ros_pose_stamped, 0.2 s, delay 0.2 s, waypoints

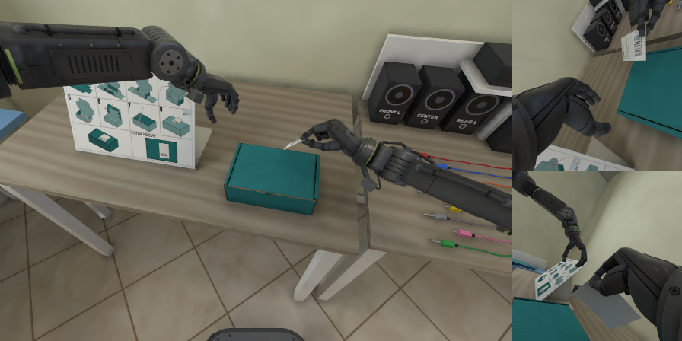R 530 -117 1000, 29 82 -50, 44 35 83, 0, tips 14 39 102, 14 46 104, 5 38 53, -8 36 47, -18 35 43. L 593 79 1026, 2 1 -100, -66 75 -1, 43, tips 13 -13 104, 18 -67 105, 4 -69 105, -11 -69 102, -23 -69 92. Base. Head 0 52. Camera 129 -1 1400, 61 0 -79, 0 -100 0
right_pose: {position: {x: 0.5305, y: -0.1172, z: 1.0000}, orientation: {x: 0.273, y: 0.820, z: 0.502, w: 0.007}}
right_gripper: {position: 0.0000}
right_thumb: {thumb_x: 0.0135, thumb_y: 0.0390, thumb_z: 0.1023}
right_index: {index_x: 0.0137, index_y: 0.0462, index_z: 0.1043}
right_middle: {middle_x: 0.0053, middle_y: 0.0381, middle_z: 0.0527}
right_ring: {ring_x: -0.0084, ring_y: 0.0361, ring_z: 0.0466}
right_little: {little_x: -0.0182, little_y: 0.0350, little_z: 0.0426}
left_pose: {position: {x: 0.5926, y: 0.0792, z: 1.0259}, orientation: {x: -0.355, y: 0.935, z: 0.002, w: 0.012}}
left_gripper: {position: 0.0427}
left_thumb: {thumb_x: 0.0127, thumb_y: -0.0130, thumb_z: 0.1045}
left_index: {index_x: 0.0176, index_y: -0.0672, index_z: 0.1051}
left_middle: {middle_x: 0.0036, middle_y: -0.0694, middle_z: 0.1050}
left_ring: {ring_x: -0.0106, ring_y: -0.0688, ring_z: 0.1024}
left_little: {little_x: -0.0234, little_y: -0.0692, little_z: 0.0917}
base: {forward: 0.0000, left: 0.0000, turn_left: 0.000}
head: {pan: 0.000, tilt: 0.906}

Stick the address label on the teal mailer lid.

right_pose: {position: {x: 0.5031, y: -0.0787, z: 1.0000}, orientation: {x: 0.257, y: 0.815, z: 0.519, w: -0.030}}
right_gripper: {position: 0.0008}
right_thumb: {thumb_x: 0.0146, thumb_y: 0.0504, thumb_z: 0.0971}
right_index: {index_x: 0.0176, index_y: 0.0286, index_z: 0.0955}
right_middle: {middle_x: 0.0053, middle_y: 0.0381, middle_z: 0.0526}
right_ring: {ring_x: -0.0085, ring_y: 0.0363, ring_z: 0.0463}
right_little: {little_x: -0.0179, little_y: 0.0350, little_z: 0.0427}
left_pose: {position: {x: 0.5921, y: 0.0033, z: 0.9753}, orientation: {x: -0.289, y: 0.955, z: 0.066, w: -0.019}}
left_gripper: {position: 0.0440}
left_thumb: {thumb_x: 0.0128, thumb_y: -0.0101, thumb_z: 0.1044}
left_index: {index_x: 0.0177, index_y: -0.0682, index_z: 0.1051}
left_middle: {middle_x: 0.0038, middle_y: -0.0670, middle_z: 0.1050}
left_ring: {ring_x: -0.0106, ring_y: -0.0680, ring_z: 0.1023}
left_little: {little_x: -0.0234, little_y: -0.0693, little_z: 0.0917}
base: {forward: 0.0000, left: -0.0003, turn_left: 0.000}
head: {pan: 0.008, tilt: 0.906}
